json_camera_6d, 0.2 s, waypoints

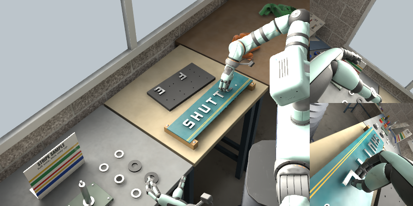R 338 -69 1757, 4 70 71, -66 55 -51, 12, tips 13 27 104, 18 51 105, 4 51 105. L 34 223 1065, -3 -60 80, 100 -5 0, 81, tips 13 10 103, 18 -89 104, 3 -89 105. Base. Camera 1292, -7 -69 -72
{"right": {"position": [0.338, -0.069, 1.757], "rotation": [0.749, 0.453, -0.484, -0.661, 0.551, -0.509], "gripper": 0.012, "thumb": [0.013, 0.027, 0.104], "index": [0.018, 0.051, 0.105], "middle": [0.004, 0.051, 0.105]}, "left": {"position": [0.034, 0.223, 1.065], "rotation": [-0.038, -0.802, -0.596, 0.999, -0.048, 0.001], "gripper": 0.081, "thumb": [0.013, 0.010, 0.103], "index": [0.018, -0.089, 0.104], "middle": [0.003, -0.089, 0.105]}, "base": [0.000, 0.000, 0.000]}

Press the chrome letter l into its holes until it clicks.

{"right": {"position": [0.338, -0.073, 1.753], "rotation": [0.744, 0.458, -0.486, -0.667, 0.547, -0.505], "gripper": 0.012, "thumb": [0.013, 0.027, 0.104], "index": [0.018, 0.051, 0.105], "middle": [0.004, 0.052, 0.105]}, "left": {"position": [0.034, 0.224, 1.065], "rotation": [-0.039, -0.803, -0.594, 0.999, -0.050, 0.002], "gripper": 0.081, "thumb": [0.013, 0.010, 0.103], "index": [0.018, -0.089, 0.104], "middle": [0.003, -0.089, 0.105]}, "base": [0.000, 0.000, 0.000]}
